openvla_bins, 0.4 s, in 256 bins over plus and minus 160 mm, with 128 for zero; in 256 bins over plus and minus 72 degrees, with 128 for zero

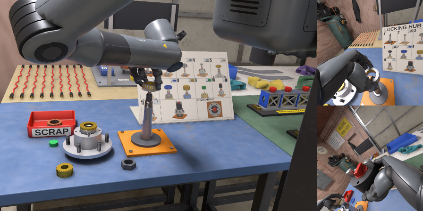R 363 -197 1030, -97 22 -8, -16 -37 92, 77, tips 11 1 123, 28 93 125, 6 95 125, -17 95 121. L -29 -73 970, 18 76 62, 76 30 -58, 45, tips 16 -12 124, 26 -72 125, 6 -75 124, -14 -43 57. Base. Camera 505, 8 -93 -36

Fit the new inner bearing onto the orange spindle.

128 128 128 128 128 128 164 128 128 128 128 128 128 128 128 128 128 128 128 125 157 140 128 128 128 79 130 120 125 128 132 126 128 131 127 128 128 128 128 128 128
